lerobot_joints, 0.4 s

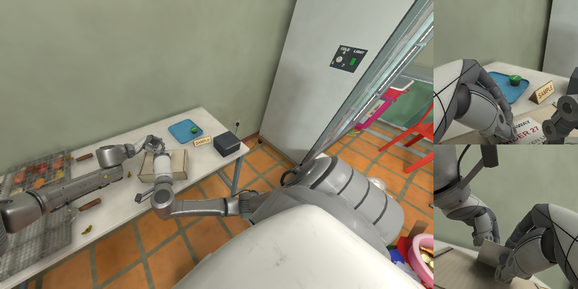R joints 16 13 -50 99 -67 -81 93, 607 -113 114, 75 -22 -62, 51 -40 76, 0, tips 19 45 122, 19 58 124, 7 48 71, -11 45 63. L joints 71 24 -98 65 14 17 107, 678 -155 93, -27 -61 -74, -72 64 -27, 0, tips 18 -42 122, 20 -55 123, 7 -47 74, -11 -45 66. Torso joints 746. Base. Head -39 46. Camera 119 -51 646, 54 -44 -72, -63 -78 0
{"right_j1.pos": 15.5, "right_j2.pos": 13.4, "right_j3.pos": -50.4, "right_j4.pos": 99.4, "right_j5.pos": -66.6, "right_j6.pos": -81.4, "right_j7.pos": 92.6, "right_grip.pos": 0, "right_thumb_x.pos": 18.7, "right_thumb_y.pos": 44.8, "right_thumb_z.pos": 121.9, "right_index_x.pos": 19.3, "right_index_y.pos": 58.0, "right_index_z.pos": 123.9, "right_middle_x.pos": 6.9, "right_middle_y.pos": 48.0, "right_middle_z.pos": 70.7, "right_ring_x.pos": -10.8, "right_ring_y.pos": 45.0, "right_ring_z.pos": 63.4, "left_j1.pos": 71.3, "left_j2.pos": 23.8, "left_j3.pos": -98.2, "left_j4.pos": 65.2, "left_j5.pos": 13.6, "left_j6.pos": 17.0, "left_j7.pos": 106.6, "left_grip.pos": 0, "left_thumb_x.pos": 18.4, "left_thumb_y.pos": -42.4, "left_thumb_z.pos": 121.6, "left_index_x.pos": 20.2, "left_index_y.pos": -55.4, "left_index_z.pos": 123.2, "left_middle_x.pos": 7.2, "left_middle_y.pos": -46.9, "left_middle_z.pos": 73.9, "left_ring_x.pos": -10.5, "left_ring_y.pos": -44.7, "left_ring_z.pos": 65.8, "t1.pos": 746.4, "forward.pos": 0.0, "left.pos": 0.0, "turn_left.pos": 0.0, "pan.pos": -39.0, "tilt.pos": 45.8}

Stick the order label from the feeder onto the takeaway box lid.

{"right_j1.pos": 15.2, "right_j2.pos": 13.5, "right_j3.pos": -51.0, "right_j4.pos": 98.5, "right_j5.pos": -66.9, "right_j6.pos": -81.3, "right_j7.pos": 93.9, "right_grip.pos": 0, "right_thumb_x.pos": 18.8, "right_thumb_y.pos": 47.8, "right_thumb_z.pos": 120.8, "right_index_x.pos": 19.9, "right_index_y.pos": 54.9, "right_index_z.pos": 122.7, "right_middle_x.pos": 6.9, "right_middle_y.pos": 48.1, "right_middle_z.pos": 71.4, "right_ring_x.pos": -10.8, "right_ring_y.pos": 44.9, "right_ring_z.pos": 63.8, "left_j1.pos": 69.2, "left_j2.pos": 22.3, "left_j3.pos": -97.5, "left_j4.pos": 63.8, "left_j5.pos": 13.4, "left_j6.pos": 16.7, "left_j7.pos": 104.9, "left_grip.pos": 0, "left_thumb_x.pos": 18.4, "left_thumb_y.pos": -43.7, "left_thumb_z.pos": 120.9, "left_index_x.pos": 20.0, "left_index_y.pos": -53.0, "left_index_z.pos": 121.7, "left_middle_x.pos": 7.2, "left_middle_y.pos": -46.9, "left_middle_z.pos": 74.1, "left_ring_x.pos": -10.5, "left_ring_y.pos": -44.2, "left_ring_z.pos": 66.2, "t1.pos": 747.2, "forward.pos": 0.1, "left.pos": 0.1, "turn_left.pos": 0.0, "pan.pos": -38.8, "tilt.pos": 45.7}
